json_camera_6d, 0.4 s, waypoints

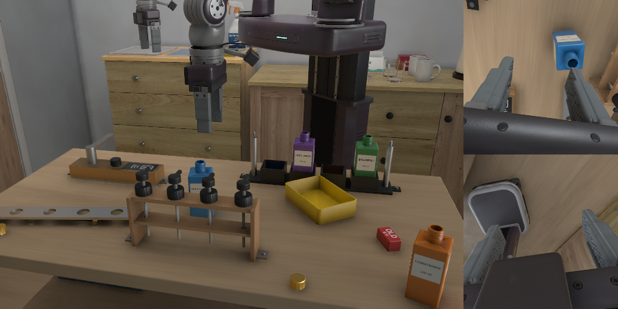R -280 -370 1433, 2 93 38, -53 -31 79, 94. L -44 -69 866, 2 92 38, -28 37 -88, 63. Base. Camera 453, -2 -93 -38
{"right": {"position": [-0.280, -0.370, 1.433], "rotation": [-0.845, 0.215, -0.489, -0.534, -0.309, 0.787], "gripper": 0.094}, "left": {"position": [-0.044, -0.069, 0.866], "rotation": [0.959, 0.087, -0.268, -0.281, 0.374, -0.884], "gripper": 0.063}, "base": [0.000, 0.000, 0.000]}

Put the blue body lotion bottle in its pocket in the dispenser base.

{"right": {"position": [-0.280, -0.370, 1.434], "rotation": [-0.845, 0.215, -0.489, -0.534, -0.310, 0.787], "gripper": 0.094}, "left": {"position": [-0.065, -0.013, 0.837], "rotation": [1.000, -0.006, -0.027, -0.023, 0.377, -0.926], "gripper": 0.063}, "base": [0.000, 0.000, -0.001]}
